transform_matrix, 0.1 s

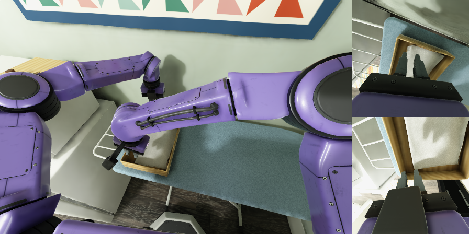R 335 186 961, 9 25 -96, -14 -96 -26, 20. L 585 152 961, 0 0 -100, 2 -100 0, 20. Base. Camera 128 8 1402, 67 7 -74, 10 -99 0
right matrix: 0.987 -0.137 0.086 0.335 -0.154 -0.956 0.248 0.186 0.048 -0.258 -0.965 0.961; gripper: 0.020
left matrix: 1.000 0.024 -0.001 0.585 0.024 -1.000 -0.005 0.152 -0.001 0.005 -1.000 0.961; gripper: 0.020
base: 0.000 0.000 0.000

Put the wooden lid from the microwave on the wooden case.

right matrix: 0.987 -0.136 0.084 0.336 -0.153 -0.957 0.246 0.186 0.047 -0.256 -0.966 0.969
left matrix: 1.000 0.027 -0.004 0.585 0.027 -1.000 -0.005 0.152 -0.004 0.004 -1.000 0.970
